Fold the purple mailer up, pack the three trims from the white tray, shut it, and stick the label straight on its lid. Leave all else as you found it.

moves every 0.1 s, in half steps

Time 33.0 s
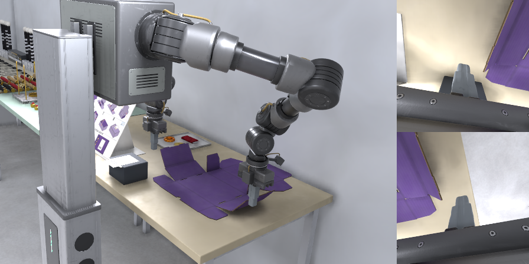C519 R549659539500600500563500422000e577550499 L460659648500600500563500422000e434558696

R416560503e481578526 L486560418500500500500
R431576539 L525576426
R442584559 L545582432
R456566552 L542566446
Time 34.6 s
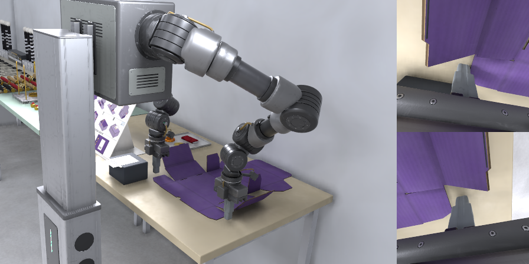C519 R534677548500600500563500422000e571570513 L466677631500600500563500422000e445576681

R494512508 L500514500
R488524516 L502524501
R486522519 L504522498
R489508514 L506508495
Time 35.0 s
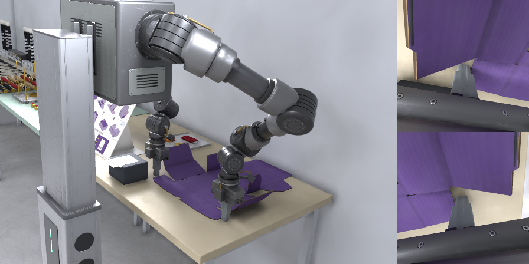C519 R532680551500600500563500422000e570573516 L467680631500600500563500422000e445578680

R493500510 L507500490
R494500508 L508500489
R495490506 L508490493
R496480505 L505480496
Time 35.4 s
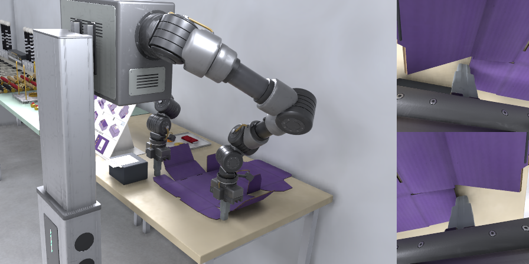C519 R531679552500600499563499422000e569573518 L468679630500600500563501422000e446578679

R494470508 L506472495
R493468510 L506470492
R494470511 L508470489
R493476510 L507474490
